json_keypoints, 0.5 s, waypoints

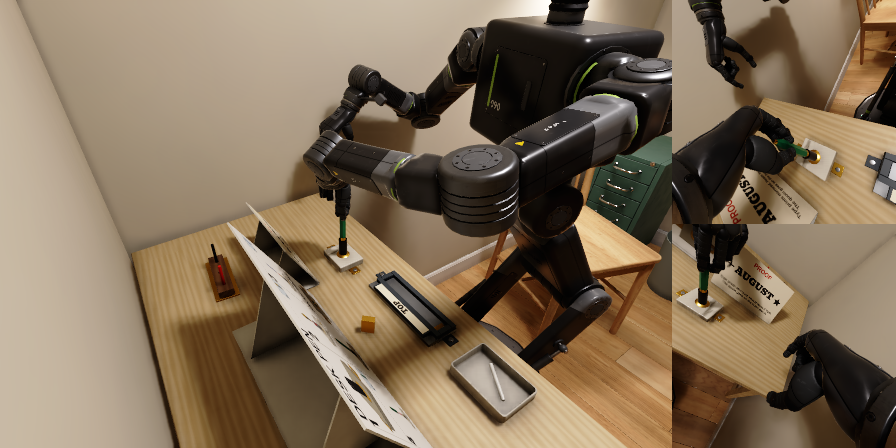R 371 -307 172, 0 0 -100, 95 30 0, 42, tips 15 8 124, 15 85 126, 6 44 74, -10 40 66, -22 39 60. L 421 -51 145, 0 0 -100, 32 95 0, 3, tips 19 -37 123, 25 -58 126, 5 -54 124, -10 -43 56, -22 -42 51. Base. Camera 596 679 633, -18 -80 -57, -97 23 -3
{"right": {"points": [370.7, -306.2, 292.0, 341.4, -316.0, 172.0, 400.1, -297.3, 171.9], "thumb": [15.1, 8.0, 124.3], "index": [14.9, 85.5, 125.5], "middle": [6.0, 43.7, 74.3], "ring": [-10.0, 40.0, 66.1], "little": [-21.7, 38.6, 59.6]}, "left": {"points": [421.0, -51.1, 264.8, 424.9, -39.8, 144.8, 417.4, -62.0, 144.7], "thumb": [19.4, -37.5, 123.4], "index": [24.6, -58.1, 125.8], "middle": [5.3, -53.8, 124.3], "ring": [-10.2, -42.9, 56.2], "little": [-22.0, -41.8, 50.8]}, "base": [0.0, 0.0, 0.000]}

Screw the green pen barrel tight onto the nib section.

{"right": {"points": [370.6, -306.7, 291.7, 341.2, -316.5, 171.7, 400.2, -297.7, 171.7], "thumb": [15.2, 7.8, 124.3], "index": [15.0, 85.9, 125.5], "middle": [5.7, 43.4, 74.1], "ring": [-10.0, 39.9, 66.1], "little": [-21.2, 38.8, 59.0]}, "left": {"points": [420.8, -52.1, 264.5, 430.8, -50.9, 144.6, 411.0, -53.2, 144.5], "thumb": [11.8, -52.6, 117.3], "index": [20.6, -43.7, 119.9], "middle": [6.5, -52.2, 123.7], "ring": [-10.6, -42.4, 56.0], "little": [-21.4, -41.4, 51.5]}, "base": [0.0, 0.1, 0.000]}
